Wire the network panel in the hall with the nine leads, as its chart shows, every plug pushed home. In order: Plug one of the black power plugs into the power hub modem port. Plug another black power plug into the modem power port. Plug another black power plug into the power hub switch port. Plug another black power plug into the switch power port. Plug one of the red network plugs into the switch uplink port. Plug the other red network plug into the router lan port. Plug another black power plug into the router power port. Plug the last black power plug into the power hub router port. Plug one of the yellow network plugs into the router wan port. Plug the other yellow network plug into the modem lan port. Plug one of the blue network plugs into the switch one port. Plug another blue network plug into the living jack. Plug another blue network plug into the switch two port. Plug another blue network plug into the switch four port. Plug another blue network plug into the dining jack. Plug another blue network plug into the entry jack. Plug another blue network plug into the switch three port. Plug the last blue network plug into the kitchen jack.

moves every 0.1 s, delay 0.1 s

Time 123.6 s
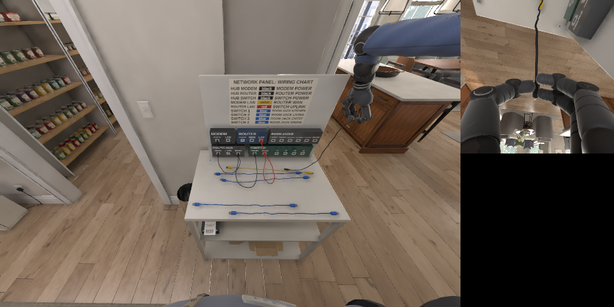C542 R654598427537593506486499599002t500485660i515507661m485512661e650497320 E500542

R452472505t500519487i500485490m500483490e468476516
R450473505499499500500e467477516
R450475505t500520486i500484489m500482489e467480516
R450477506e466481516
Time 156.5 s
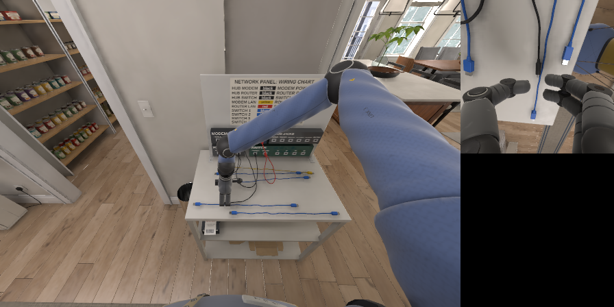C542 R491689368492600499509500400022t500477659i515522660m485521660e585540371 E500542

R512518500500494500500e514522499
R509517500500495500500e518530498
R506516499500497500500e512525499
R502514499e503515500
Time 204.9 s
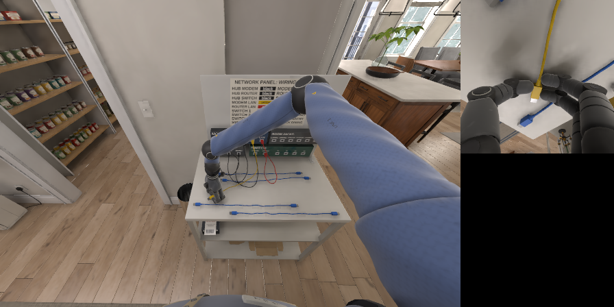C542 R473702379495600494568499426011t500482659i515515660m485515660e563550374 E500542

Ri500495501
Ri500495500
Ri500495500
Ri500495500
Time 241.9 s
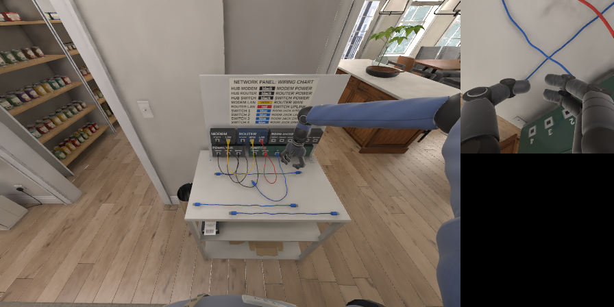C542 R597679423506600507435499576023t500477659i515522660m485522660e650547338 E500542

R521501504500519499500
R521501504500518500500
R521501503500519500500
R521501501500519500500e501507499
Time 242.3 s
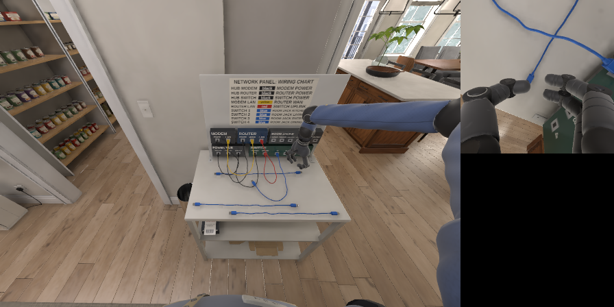C542 R607681425507600504460499591023t500477659i515522660m485522660e651550336 E500542

R520502499500519499500e503505498
R520502496500518499500e504506497
R518505493500517500500
R514510494500514500500
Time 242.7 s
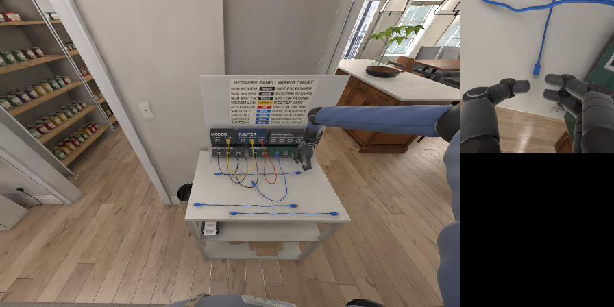C542 R616684424508600502486499599023t500477659i515522660m485522660e654553334 E500542

R508514496500509500500
R502508498
hold
hold
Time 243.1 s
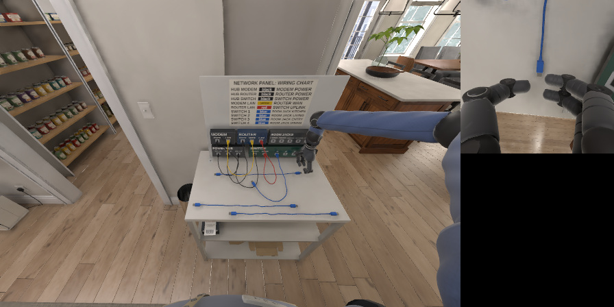C542 R618688423508600501494500600023t500477659i515522660m485522660e654556334 E500542

hold
hold
R495504500500499500500
R490510500500497500500
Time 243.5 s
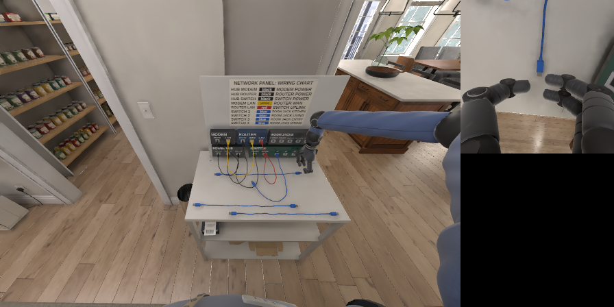C542 R617689423508600501494500600023t500477659i515522660m485522660e654557334 E500542

R486515500500496499500
R485517500500496499500
R488517499500497500500
R493515499500498500500
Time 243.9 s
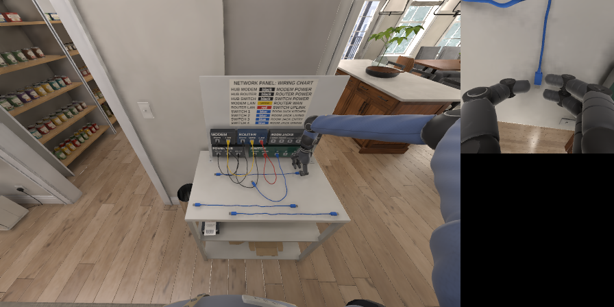C542 R612697423508600501488500599023t500477659i515522660m485522660e650561337 E500542

R497512499
R498511499
R499509499e495506504
R499507499
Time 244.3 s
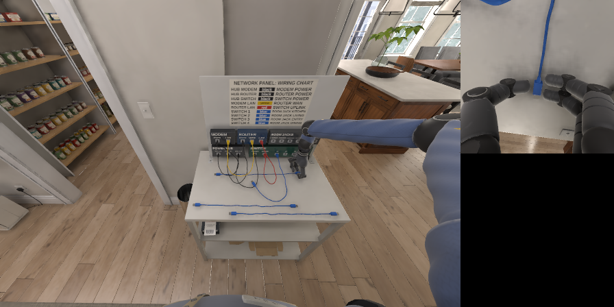C542 R611703424508600501487500599023t500477659i515522660m485522660e648564339 E500542

hold
hold
hold
Rt500506500i500496501m500495500
hold
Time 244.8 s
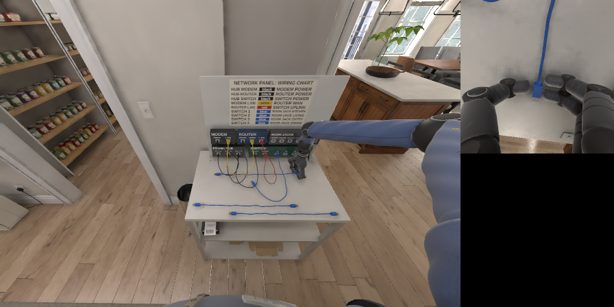C542 R611703424508600501488500599020t500478659i515521659m485521660e649564339 E500542

R499500499m500495500
Rt500503500i500496501m500495500
R499499498t500498500i500496501m500499500
Ri500496501m500501500
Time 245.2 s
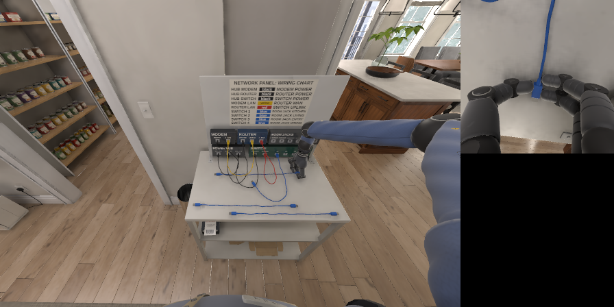C542 R611703424508600501488500599011t500482659i515515659m485516660e649564339 E500542

Ri500496501
Ri500496501
Ri500496501
Ri500496501
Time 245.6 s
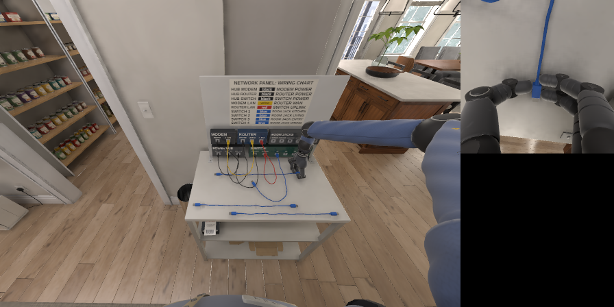C542 R611703424508600501488500599012t500480659i515511659m485518660e649564339 E500542

Ri500499501
Rt500504499i500499500m500498499
Rt500506498i500498499m500496498
Rt500508497i500496498m500494498
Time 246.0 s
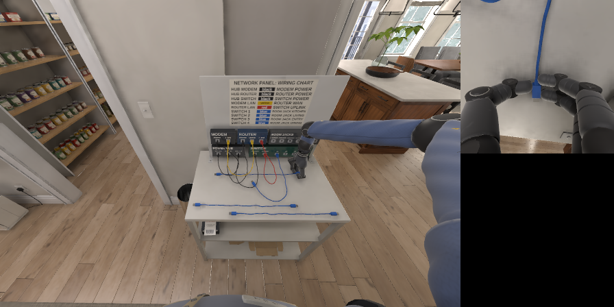C542 R611703424508600501488500599010t500481659i515510659m485517660e649564339 E500542

Rm500494498
hold
hold
hold
R499495499t500510495i500492497m500491496
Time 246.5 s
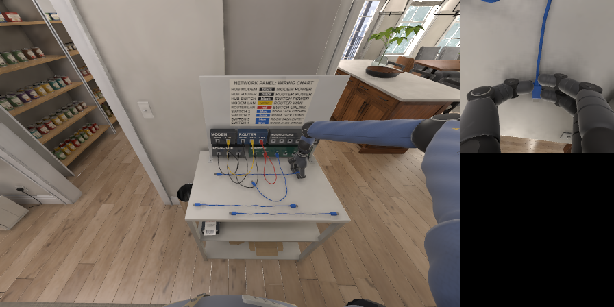C542 R611703424508600501487500599008t500482658i515510659m485516660e649564339 E500542

R500489499t500516491i500488494m500486493
R503479499500500498500t500517489i500486492m500485492
R508470499500500496500t500517489
R518464498500499496500i500486492m500485492
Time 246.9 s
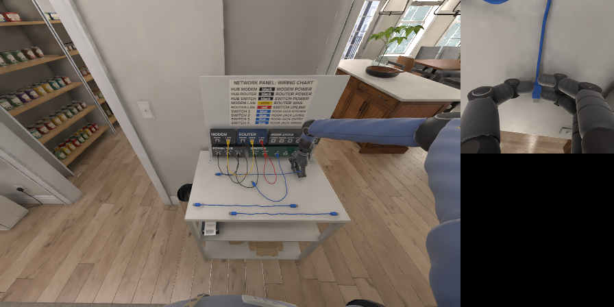C542 R613697424510600501487500599007t500483658i515510660m485516660e650560337 E500542

R529463498501499496500
R541468498501499496500t500517489
R547473498500498496500
R550476499500497496500e511485488
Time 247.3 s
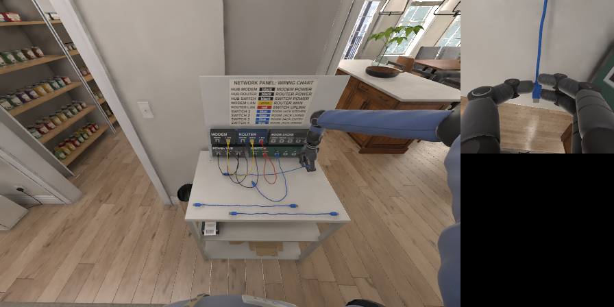C542 R628684423515599503486499599007t500483658i515509659m485516660e658553331 E500542

R549475499500497497500e509483490
R549474499500496497500
R549475498500496496500
R550475498501495496500
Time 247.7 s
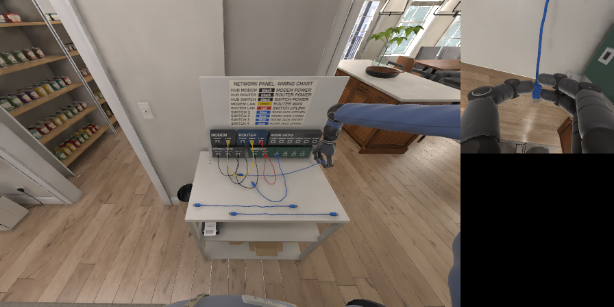C542 R649675423519598504480500598007t500483658i515509659m485516660e663548323 E500542

R550475498501494497500e511491485
R550475498501494497500
R548475499501494496500
R548475498501493496500
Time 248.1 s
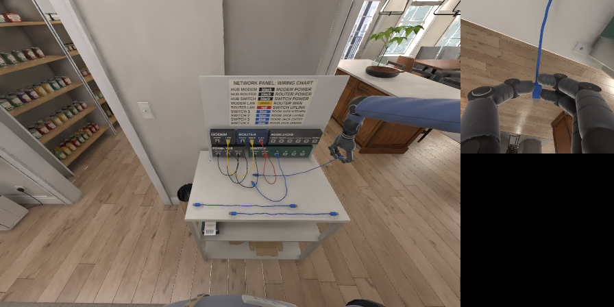C542 R671664423523597507472500596006t500483658i515509659m485516660e669542315 E500542

R549475498501492496500e508493487
R550475497501492497500e507492488
R549474498501491497500
R549474498502491497500
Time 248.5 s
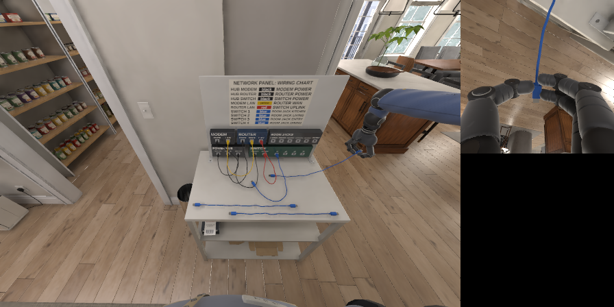C542 R694654423526596511460500592006t500483658i515509659m485516660e673539308 E500542

R546474498502491497500
R534467498501490497500
R518460499501490497500e503489492
R494454500501492498500e501484493
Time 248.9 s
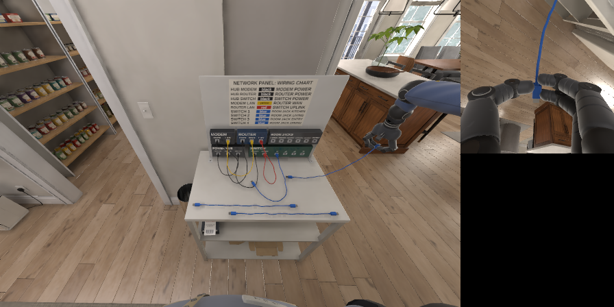C542 R711641422527595517447500585006t500483658i515509659m485516660e676535301 E500542

R476451500501492498500e500482495
R465452501500492499500
R462456501500492499500
R459459502500492500500
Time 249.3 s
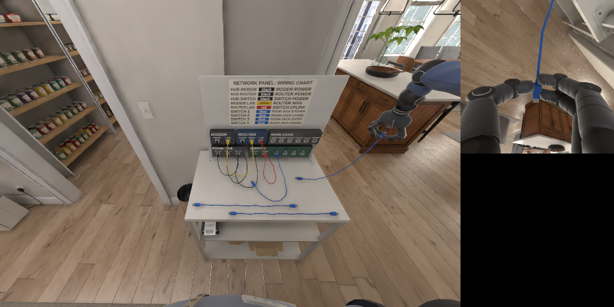C542 R702621423526594521437500577006t500483658i515509659m485516660e678527296 E500542

R458462502500492500500
R456463502500491500500e494484504
R454464501499491500500
R452465501499491500500
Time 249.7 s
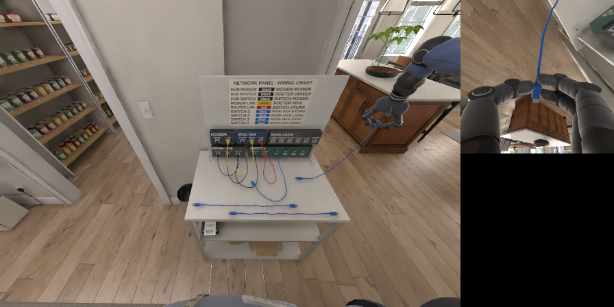C542 R684605425524594526427500568006t500483658i515509659m485516660e676520295 E500542

R451466502500491500500
R450468502500490500500e491484507
R451471502500490500500e488474506
R449472502500490501500e487475507
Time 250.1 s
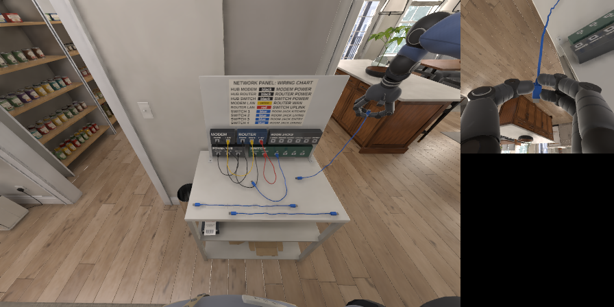C542 R664592426521593529418501557006t500483658i515509659m485516660e673512297 E500542

R448472502500490501500e488479507
R448475501500489500500e486476507
R448477501500489500500e485476508
R447479501500488500500e486483509
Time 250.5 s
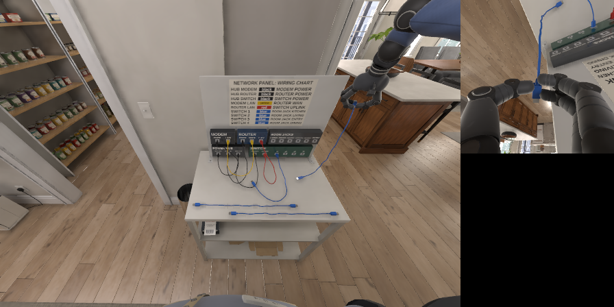C542 R642581427517593533410501544006t500483658i515509659m485516660e667501300 E500542

R450482501500489501500e488490511
R457485502500491501500e491493509
R467489501500492501500e493495508
R481494500
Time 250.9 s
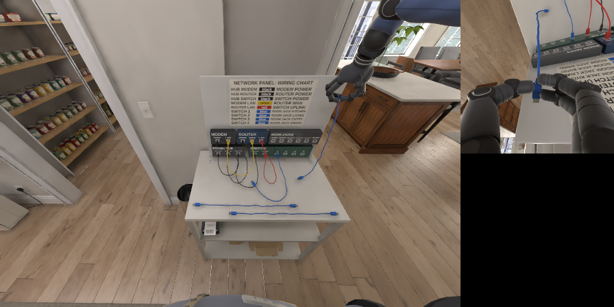C542 R622574428512593535405501530006t500483658i515509659m485516660e662496303 E500542

hold
hold
R499498498
hold
